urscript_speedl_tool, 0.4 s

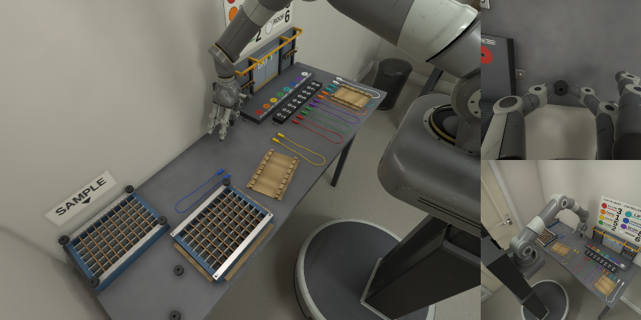R -91 689 786, -2 100 -3, -57 -3 -82, 22, tips 0 -24 176, 30 99 175, 0 22 178, -30 101 175. Base. Camera 1556, -6 77 64, 100 7 0

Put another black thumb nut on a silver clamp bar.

speedl(in_tool([0.003, 0.002, -0.032, 0.00, 0.00, 0.00]), a=5)
rq_move(242)
set_thumb([0.000, 0.000, 0.000])
set_index([0.000, 0.000, 0.000])
set_middle([0.000, 0.000, 0.000])
set_ring([0.000, 0.000, 0.000])
set_base([0.000, 0.000, 0.000])
